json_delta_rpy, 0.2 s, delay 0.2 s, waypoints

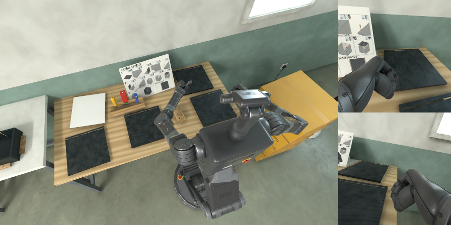R 475 -387 862, 42 46 -78, 91 -19 38, 0, tips 23 43 82, 17 50 123, 6 44 74, -10 41 66, -22 39 60. L 639 -57 861, 11 -63 -77, -99 -13 -3, 0, tips 21 -44 80, 17 -48 124, 6 -44 75, -10 -40 66, -22 -38 60. Base. Camera -217 365 2033, 49 -15 -86, -31 -95 -2

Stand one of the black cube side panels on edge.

{"right": {"position": {"x": -0.2, "y": -0.8, "z": -0.2}, "rotation": {"roll": 0.1, "pitch": 0.5, "yaw": 0.0}, "thumb": {"thumb_x": -1.1, "thumb_y": 0.7, "thumb_z": -0.8}, "index": {"index_x": -2.0, "index_y": 0.1, "index_z": -0.5}, "middle": {"middle_x": 0.0, "middle_y": 0.0, "middle_z": -0.1}, "ring": {"ring_x": 0.1, "ring_y": -0.1, "ring_z": 0.5}, "little": {"little_x": 0.1, "little_y": 0.0, "little_z": -0.1}}, "left": {"position": {"x": -1.0, "y": -1.3, "z": 0.5}, "rotation": {"roll": 0.2, "pitch": -0.2, "yaw": 0.1}, "thumb": {"thumb_x": 0.0, "thumb_y": -0.1, "thumb_z": 0.0}, "index": {"index_x": -0.2, "index_y": 0.0, "index_z": 0.3}, "middle": {"middle_x": -0.2, "middle_y": 0.6, "middle_z": 0.0}, "ring": {"ring_x": 0.0, "ring_y": 0.0, "ring_z": -0.1}, "little": {"little_x": 0.0, "little_y": 0.0, "little_z": -0.1}}, "base": {"forward": 17.2, "left": 56.2, "turn_left": -0.1}}
